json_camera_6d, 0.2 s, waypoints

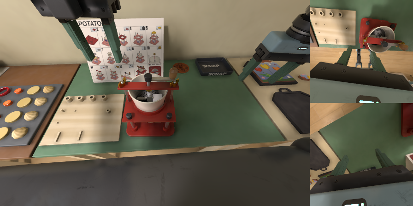R 326 -81 328, 1 55 83, -99 -9 7, 81. L -114 -106 227, 1 55 83, 99 8 -7, 56. Base. Head -4 56. Camera 452, 0 -55 -83
{"right": {"position": [0.326, -0.081, 0.328], "rotation": [-0.114, 0.827, -0.551, -0.993, -0.091, 0.069], "gripper": 0.081}, "left": {"position": [-0.114, -0.106, 0.227], "rotation": [0.109, -0.828, 0.550, 0.994, 0.084, -0.070], "gripper": 0.056}, "base": [0.000, 0.000, 0.000], "head": [-0.065, 0.984]}

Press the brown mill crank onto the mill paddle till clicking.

{"right": {"position": [0.327, -0.080, 0.328], "rotation": [-0.114, 0.827, -0.551, -0.993, -0.090, 0.069], "gripper": 0.081}, "left": {"position": [-0.155, -0.104, 0.220], "rotation": [0.107, -0.827, 0.552, 0.994, 0.089, -0.061], "gripper": 0.060}, "base": [0.000, 0.000, 0.000], "head": [-0.065, 0.982]}
